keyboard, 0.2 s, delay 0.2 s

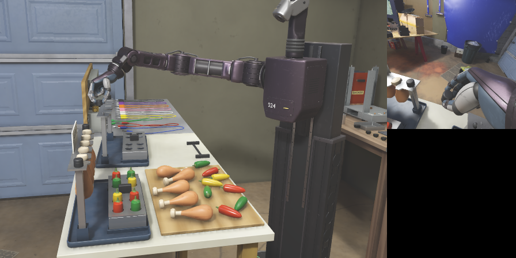R -327 260 1297, 5 87 -49, -100 0 -9, 13, tips 12 26 104, 21 54 106, 3 51 105, -8 35 48, -18 34 43. Base. Camera 535, 1 27 96, 100 -2 0

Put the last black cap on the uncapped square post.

> a3 f18 w21 x13 thumb -1 -2 1 index 0 1 1 middle 0 1 0 little 0 1 -1
